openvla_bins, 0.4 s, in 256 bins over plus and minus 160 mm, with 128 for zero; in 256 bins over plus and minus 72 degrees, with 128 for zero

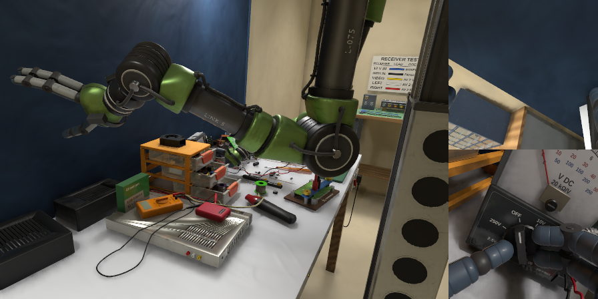R -72 58 1232, -93 21 30, 3 -77 64, 16, tips 0 -17 130, 12 16 131, -12 16 130. L -342 -81 557, -99 1 15, 12 64 76, 126, tips 0 75 145, 12 -74 147, -12 -74 147. Base. Camera 475, 3 -95 -30

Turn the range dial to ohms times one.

128 128 128 128 128 128 5 128 128 128 128 124 128 128 124 128 128 128 128 128 128 128 255 128 128 128 128 128 128 128 128 128 128 128 128
